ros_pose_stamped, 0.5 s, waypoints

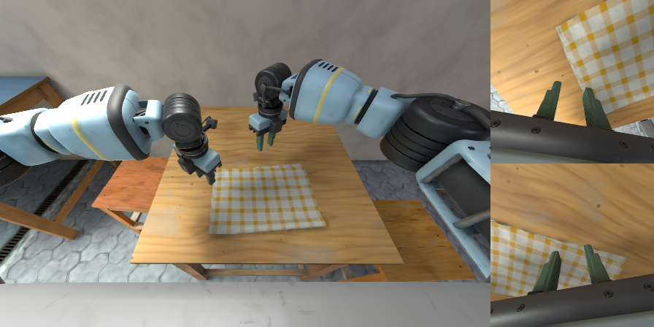R 607 -69 847, -5 1 -100, 57 -82 -4, 36. L 474 115 848, 3 -2 -100, -58 -81 0, 34. Base. Head 0 52. Camera 208 0 1246, 62 0 -78, 0 -100 0
right_pose: {position: {x: 0.6071, y: -0.0688, z: 0.8472}, orientation: {x: -0.953, y: -0.302, z: 0.024, w: 0.011}}
right_gripper: {position: 0.0362}
left_pose: {position: {x: 0.4739, y: 0.1148, z: 0.8479}, orientation: {x: 0.952, y: -0.306, z: 0.015, w: 0.004}}
left_gripper: {position: 0.0344}
base: {forward: 0.0000, left: 0.0000, turn_left: 0.000}
head: {pan: -0.001, tilt: 0.902}

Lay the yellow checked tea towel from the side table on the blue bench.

right_pose: {position: {x: 0.5548, y: 0.0830, z: 0.8091}, orientation: {x: -0.999, y: -0.016, z: 0.028, w: 0.005}}
left_pose: {position: {x: 0.3654, y: 0.0965, z: 0.8094}, orientation: {x: 1.000, y: -0.011, z: 0.028, w: 0.004}}
left_gripper: {position: 0.0374}
base: {forward: -0.0001, left: 0.0001, turn_left: 0.000}
head: {pan: -0.003, tilt: 0.900}
